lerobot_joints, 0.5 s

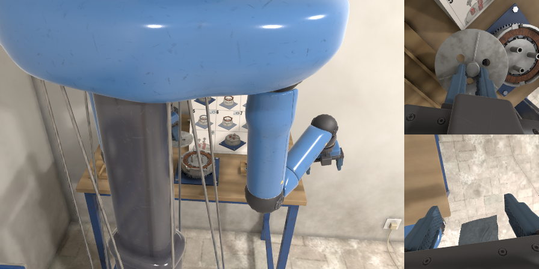R joints 18 -3 110 0 -86 140, 476 -343 133, 34 -11 -93, 34 -91 23, 94. L joints 8 -5 112 13 -96 -39, 447 219 126, 22 -19 -96, -55 -83 4, 20. Torso joints 830. Base. Camera -590 -348 920, 76 33 -56, 41 -91 1
{"right_j1.pos": 18.0, "right_j2.pos": -2.5, "right_j3.pos": 110.1, "right_j4.pos": 0.1, "right_j5.pos": -86.3, "right_j6.pos": 139.6, "right_grip.pos": 100, "left_j1.pos": 8.3, "left_j2.pos": -4.8, "left_j3.pos": 112.2, "left_j4.pos": 13.0, "left_j5.pos": -95.9, "left_j6.pos": -38.9, "left_grip.pos": 21, "t1.pos": 830.2, "forward.pos": 0.0, "left.pos": 0.0, "turn_left.pos": 0.0}

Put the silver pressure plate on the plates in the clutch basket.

{"right_j1.pos": 17.9, "right_j2.pos": -2.5, "right_j3.pos": 110.1, "right_j4.pos": 0.1, "right_j5.pos": -86.3, "right_j6.pos": 139.6, "right_grip.pos": 100, "left_j1.pos": -9.2, "left_j2.pos": -10.2, "left_j3.pos": 115.8, "left_j4.pos": 9.0, "left_j5.pos": -90.3, "left_j6.pos": -29.4, "left_grip.pos": 0, "t1.pos": 830.2, "forward.pos": 0.0, "left.pos": 0.1, "turn_left.pos": 0.0}
